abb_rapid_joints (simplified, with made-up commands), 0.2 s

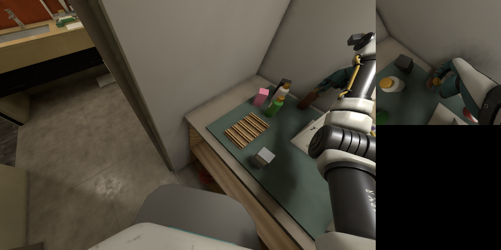R joints 72 26 55 17 -92 22, 664 -455 126, -3 31 -95, 84 -51 -20, 19, tips 15 29 124, 24 62 125, 7 63 125, -10 40 59, -21 39 53. Torso joints 240. Base. Camera 131 11 504, 55 13 -83, 20 -98 -3
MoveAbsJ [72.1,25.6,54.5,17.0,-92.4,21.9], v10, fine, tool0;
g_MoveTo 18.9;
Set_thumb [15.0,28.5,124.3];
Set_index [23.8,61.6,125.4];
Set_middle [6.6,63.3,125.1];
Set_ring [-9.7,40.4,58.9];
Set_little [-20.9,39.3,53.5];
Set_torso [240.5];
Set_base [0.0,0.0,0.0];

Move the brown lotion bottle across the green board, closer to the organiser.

MoveAbsJ [73.4,25.8,54.2,17.1,-93.4,21.2], v40, fine, tool0;
g_MoveTo 3.7;
Set_thumb [16.1,38.5,122.1];
Set_index [22.8,56.2,123.7];
Set_middle [6.4,59.7,123.4];
Set_ring [-9.7,41.2,57.3];
Set_little [-20.6,39.2,52.9];
Set_base [0.0,0.2,0.0];
